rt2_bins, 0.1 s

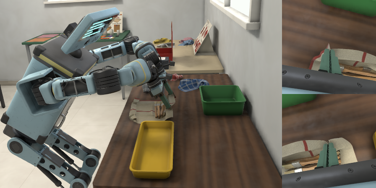R 615 -72 64, 46 0 -89, 0 -100 0, 2. L 624 93 73, 45 1 -89, -1 -100 -1, 2. Base. Camera 674 -1431 645, -13 93 -35, 99 11 -6

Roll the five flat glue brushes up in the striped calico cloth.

0 125 128 129 128 122 128 248 125 128 130 128 122 128 248 128 128 128
